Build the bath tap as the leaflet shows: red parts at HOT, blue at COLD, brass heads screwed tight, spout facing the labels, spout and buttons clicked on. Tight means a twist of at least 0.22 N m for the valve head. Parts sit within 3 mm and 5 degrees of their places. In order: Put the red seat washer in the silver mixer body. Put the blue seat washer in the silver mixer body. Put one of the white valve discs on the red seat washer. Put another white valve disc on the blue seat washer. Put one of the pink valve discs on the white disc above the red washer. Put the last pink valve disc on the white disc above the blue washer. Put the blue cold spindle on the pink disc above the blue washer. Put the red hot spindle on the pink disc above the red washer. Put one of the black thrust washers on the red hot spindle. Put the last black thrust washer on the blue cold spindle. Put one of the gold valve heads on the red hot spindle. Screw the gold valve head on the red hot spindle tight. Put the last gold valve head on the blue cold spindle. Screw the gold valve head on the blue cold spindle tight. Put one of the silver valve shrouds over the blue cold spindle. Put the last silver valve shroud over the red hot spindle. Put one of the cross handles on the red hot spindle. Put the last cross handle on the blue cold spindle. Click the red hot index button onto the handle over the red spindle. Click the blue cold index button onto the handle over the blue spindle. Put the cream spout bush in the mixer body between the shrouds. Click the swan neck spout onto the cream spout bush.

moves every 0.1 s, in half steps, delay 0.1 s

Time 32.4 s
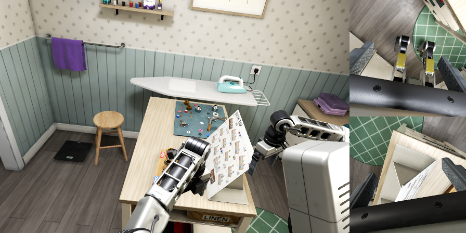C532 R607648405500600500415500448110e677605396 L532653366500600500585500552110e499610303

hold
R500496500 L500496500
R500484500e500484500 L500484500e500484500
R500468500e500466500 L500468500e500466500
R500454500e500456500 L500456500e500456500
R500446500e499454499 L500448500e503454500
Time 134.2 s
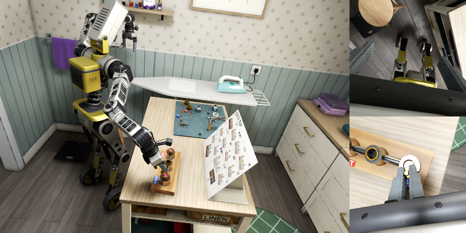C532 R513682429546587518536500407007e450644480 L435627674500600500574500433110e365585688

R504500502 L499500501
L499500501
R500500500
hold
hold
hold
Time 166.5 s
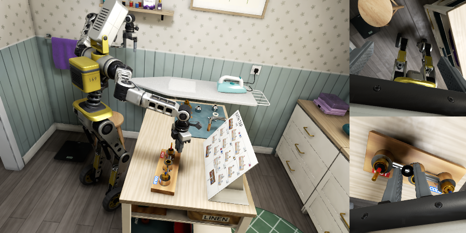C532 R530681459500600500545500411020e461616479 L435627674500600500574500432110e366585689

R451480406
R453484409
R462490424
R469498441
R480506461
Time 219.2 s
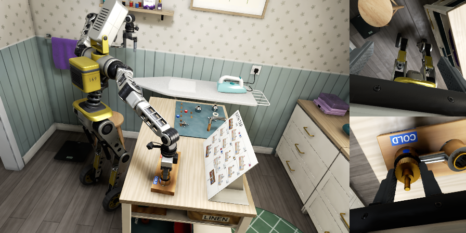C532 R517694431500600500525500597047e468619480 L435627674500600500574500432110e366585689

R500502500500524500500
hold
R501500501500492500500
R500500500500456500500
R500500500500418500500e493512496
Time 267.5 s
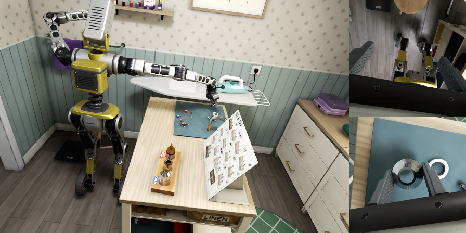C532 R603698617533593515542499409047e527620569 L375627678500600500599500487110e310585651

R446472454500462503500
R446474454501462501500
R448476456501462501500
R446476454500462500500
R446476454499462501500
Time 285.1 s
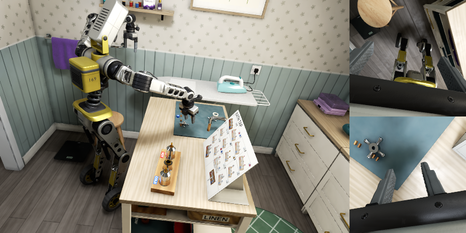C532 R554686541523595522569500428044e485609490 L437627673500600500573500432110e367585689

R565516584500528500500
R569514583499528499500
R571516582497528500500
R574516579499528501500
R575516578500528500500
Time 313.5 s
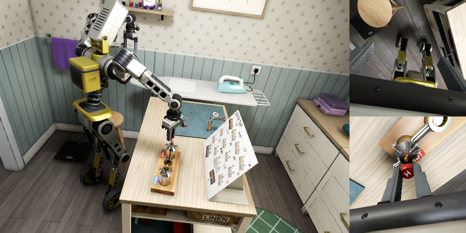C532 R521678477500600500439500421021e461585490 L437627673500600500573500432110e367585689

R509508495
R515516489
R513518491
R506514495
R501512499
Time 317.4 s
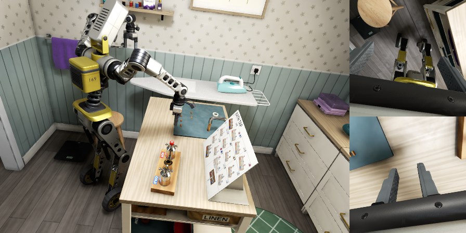C532 R529683527500600500493500400033e479585498 L437627673500600500573500432110e367585689

R513522608500464500500
R513524608503466500500
R513524608503466500500
R512522604500468500500
R510516581500474500500
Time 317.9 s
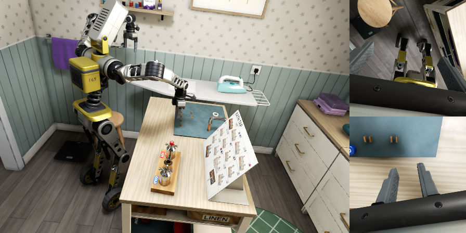C532 R533689556500600500525500403033e498602502 L437627673500600500573500432110e367585689

R507512554501482499500
R506510541501486499500
R504510540500488500500
R504510540500488500500e516634502 Le499500501
R507514543501486499500e508670520
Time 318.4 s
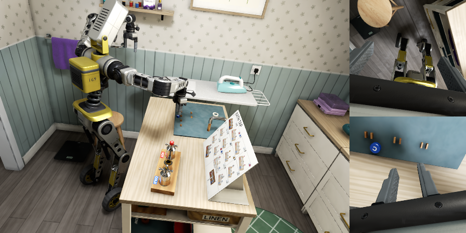C532 R534692567500600499537500407033e504619504 L437627673500600500573500432110e367585689

R509520560501482499500e512658551
R508528570500478500500e518612569
R506526562500480500500
R504524543500486500500
R502520523500492500500
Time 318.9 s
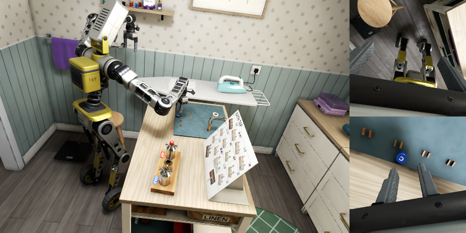C532 R536698583500600500553500415033e508654517 L437627673500600500573500432110e367585689

R501514513
R501510504
hold
R500504500
hold
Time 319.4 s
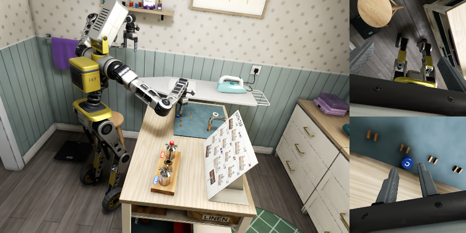C532 R536701585500600500554500416033e508655519 L437627673500600500573500432110e367585689

hold
hold
R497506500500494500500
R497514500500490500500
R499526499500488500500
R500534500500488500500
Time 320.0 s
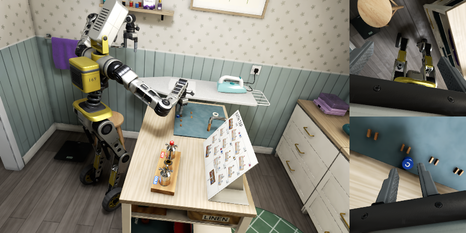C532 R536703585500600500558500418033e507656519 L437627673500600500573500432110e367585689

R499532501
R500526500
R500518500
R500510500
R500504500
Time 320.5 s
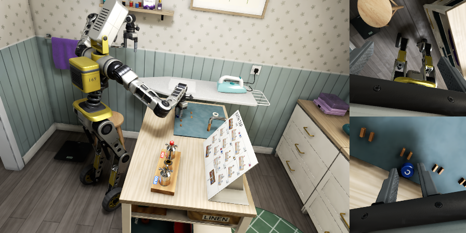C532 R536710585500600500561500421033e507658519 L437627673500600500573500432110e367585689

hold
hold
R500500500500500500477
hold
hold
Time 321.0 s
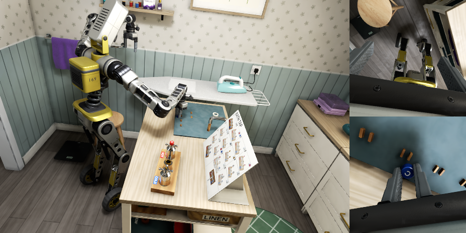C532 R536710585500600500561500421021e507658519 L437627673500600500573500432110e367585689

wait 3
R499478493500504500500
R498460480500510500500
R497456459500522500500
R495464442500532500500
R494470435500536500500
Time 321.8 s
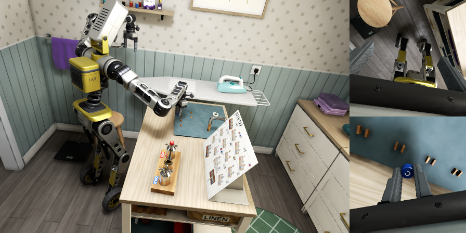C532 R535703579500600500551500414021e506649511 L437627673500600500573500432110e367585689

R492474436500534500500
R492480447500528500500
R493484457500524500500
R496486457500526500500
R498482448501530501500
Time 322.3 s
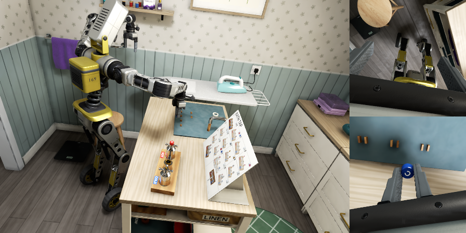C532 R533697564501600500526500403021e503611505 L437627673500600500573500432110e367585689

R494482438501534501500
R494482432500536500500
R494482432499536501500
R494482432499536501500
R492484433500538500500
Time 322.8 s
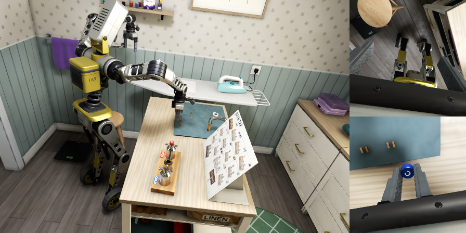C532 R532693549500600501497501400021e495596503 L437627673500600500573500432110e367585689

R491484432500538500500
R492482433499536501500
R494482432499536501500
R494484432497536500500
R492484433499538499500
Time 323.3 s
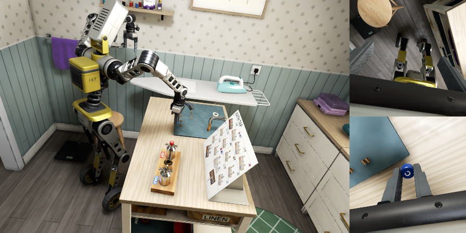C532 R530688531500600500463500407021e484586501 L437627673500600500573500432110e367585689

R492482433500538500500
R494482432500536500500
R492484430499536501500
R492484433499538501500
R492482433500538500500
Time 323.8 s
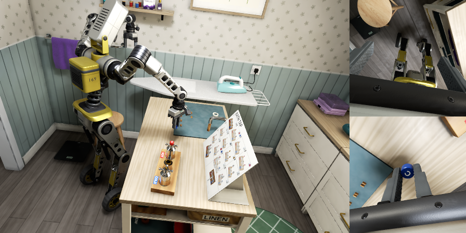C532 R528684511500600500431500428021e474581499 L437627673500600500573500432110e367585689

R492482433500536500500
R492484433500536500500
R494484432500538500500
R492482430500538500500
R491482432499536501500
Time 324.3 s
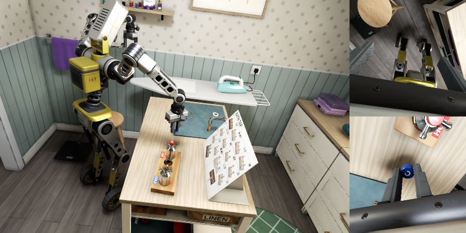C532 R526679495500600500412501452021e469580497 L437627673500600500573500432110e367585689

R492484433499536501500e488506490
R492484433500536500500
R492484433500538500500
R494482432500538500500
R494482432500538500500
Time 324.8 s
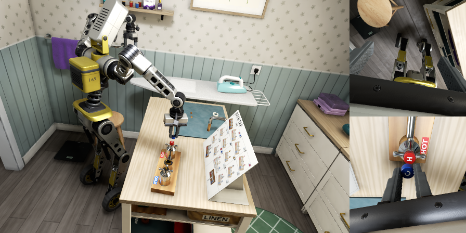C532 R524675477500600500401500485021e466581495 L437627673500600500573500432110e367585689

R492484433500536500500
R492484433497536500500
R492484433497536500500
R492486433500538500500
R494490432500538500500
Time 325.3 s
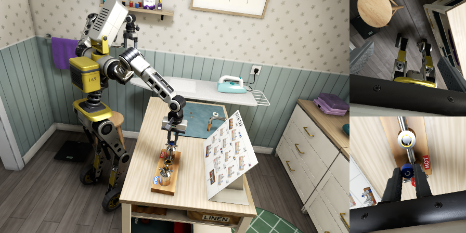C532 R522670457500600500403500523021e467585493 L437627673500600500573500432110e367585689

R494494432500536500500
R494500432500536500500
R492508433500538500500
R495522442499532501500
R496534455497526500500
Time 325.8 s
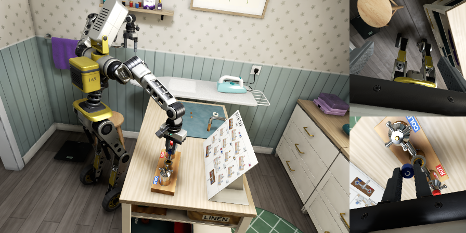C532 R520670439500600501416500555021e473596488 L437627673500600500573500432110e367585689

R498536472499516499500
R498528486500508500500
R499518496
R500512497
R500508500
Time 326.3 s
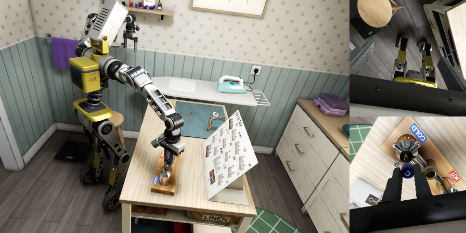C532 R519677433500600500422500563021e475602487 L437627673500600500573500432110e367585689

R500504500
hold
hold
R493508493
R485516487
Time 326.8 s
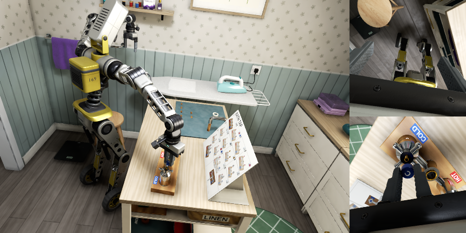C532 R519678433500600500422500563021e475603486 L437627673500600500573500432110e367585689

R489518488
R495514494
R499512499
R500514500
R500516500
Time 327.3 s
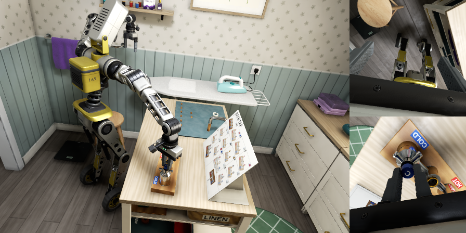C532 R517682431500600500422500563021e475605485 L437627673500600500573500432110e367585689

R500516500
R500514500
R500516500
hold
hold
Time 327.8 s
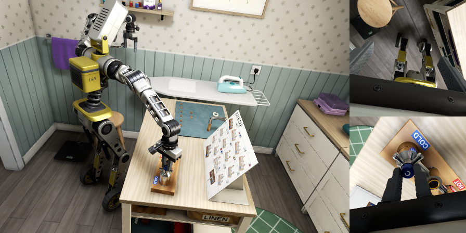C532 R517683431501600500422501563021e475606485 L436627674500600500573500432110e367585689

R499506501
R499498501
R499496501
hold
hold
R499496501500500500510
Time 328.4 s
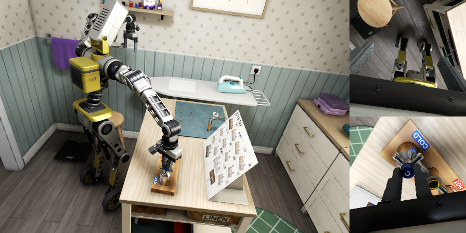C532 R517683431500600500422500563021e475605485 L437627673500600500573500432110e367585689

R499498501500500500508
hold
hold
hold
hold
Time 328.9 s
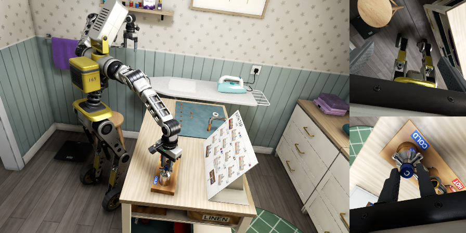C532 R517683431500600500422500563029e475605485 L437627673500600500573500431110e367585689

R504482504500498500500
R510466510500494500500
R522466526497484503500
R537478542496474504500
R545490551496468504500e509474516
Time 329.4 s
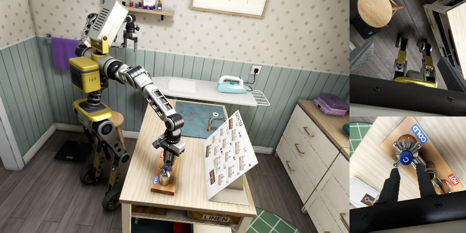C532 R521677435499600499417500556029e475601487 L436627673500600500573500432110e367585689

R545496551496468501524e508478514
R544500550496468501500e512482516
R541502547496470501500
R533510538497478500500
R520516525499486501500
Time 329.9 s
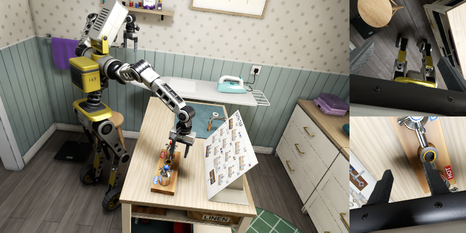C532 R532677448498600494405500531053e479595491 L437627673500600500573500432110e367585689

R510512510
R504504504500498500500
hold
hold
hold
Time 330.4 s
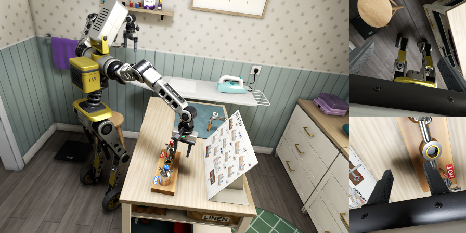C532 R534679451498600493404500526053e481595492 L437627673500600500573500432110e367585689

B500500501
B500500502
B500500504
B500500506
B500500508
B500500509
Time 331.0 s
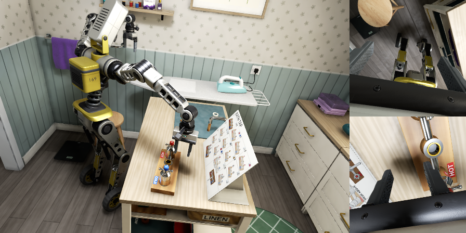C532 R535679452498600493403500526053e481595493 L436627674500600500574500432110e366585689

B500500510
B500500511
B500500512
B500500514
B500500515
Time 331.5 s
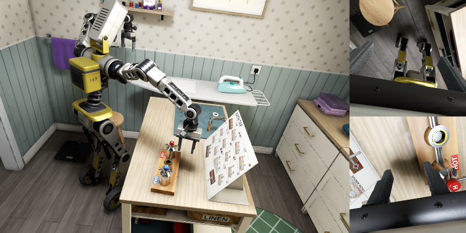C532 R541679458498600493402500521053e486595497 L431627675500600500577500436110e361585687

B500500516
B500500516
B500500517
B500500518
B500500518
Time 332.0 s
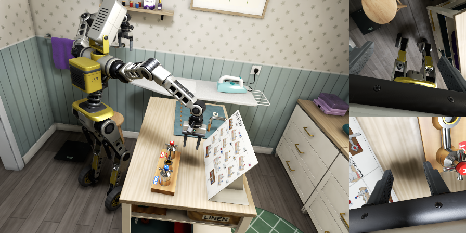C532 R548679467499600493401500515053e491595503 L426627677500600500580500440110e354585685

B500500518
B500500518
B500500518
B500500517
B500500516
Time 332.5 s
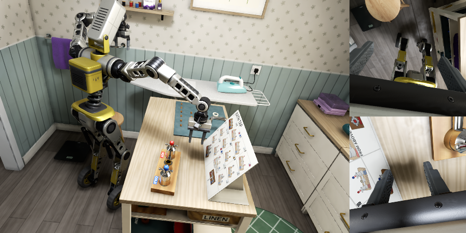C532 R555679477499600493400500509053e495595508 L420627679500600500584500445110e349585682

B500500516
B500500516
B500500515
B500500513
B500500512
